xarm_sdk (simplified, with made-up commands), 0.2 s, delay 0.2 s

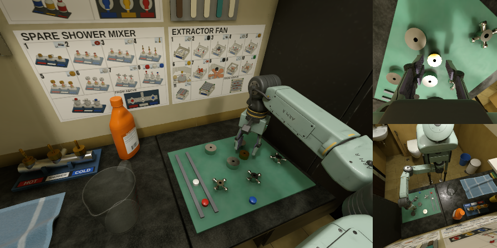R 641 -356 60, 0 0 -100, -80 -59 0, 51. Base. Head -13 34. Camera 242 -21 488, 80 -19 -57, -23 -97 0
arm.set_servo_cartesian([640.6, -356.1, 60.4, -179.9, 0.1, -53.5])
arm.set_gripper_position(359)
base.move(0.0, 0.0, 0.0)
head.move(-13.5, 34.4)

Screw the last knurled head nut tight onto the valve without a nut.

arm.set_servo_cartesian([641.6, -356.4, 39.9, -179.9, 0.1, -53.5])
base.move(0.1, 0.0, 0.0)
head.move(-13.4, 34.4)
